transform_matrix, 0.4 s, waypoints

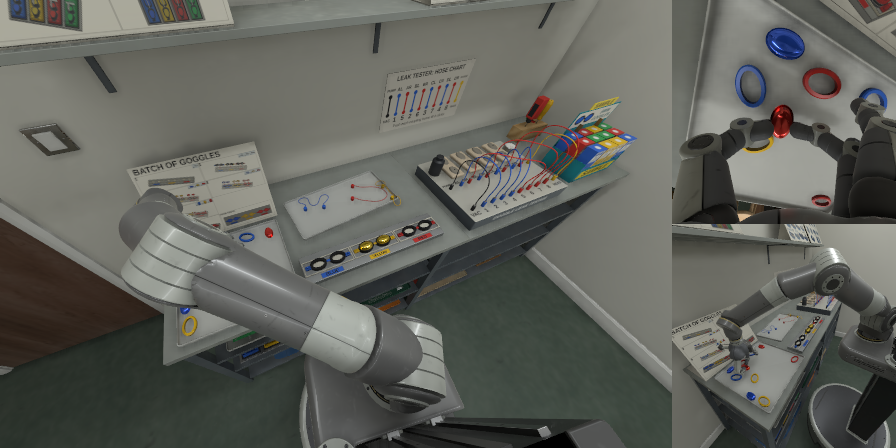R 529 461 865, 4 -6 -100, 53 -85 7, 19, tips 0 -25 158, 30 95 176, 0 17 160, -30 103 173. Base. Camera 14 139 1592, 61 -15 -78, -24 -97 0
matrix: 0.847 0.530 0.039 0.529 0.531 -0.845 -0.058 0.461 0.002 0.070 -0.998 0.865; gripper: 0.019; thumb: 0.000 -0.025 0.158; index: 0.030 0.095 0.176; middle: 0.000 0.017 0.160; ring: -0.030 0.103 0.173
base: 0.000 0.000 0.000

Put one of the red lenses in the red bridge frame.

matrix: 0.845 0.533 0.039 0.528 0.534 -0.843 -0.058 0.431 0.002 0.070 -0.998 0.885; gripper: 0.004; thumb: 0.000 -0.020 0.156; middle: 0.000 0.010 0.156; ring: -0.030 0.099 0.175
base: 0.000 0.000 0.001
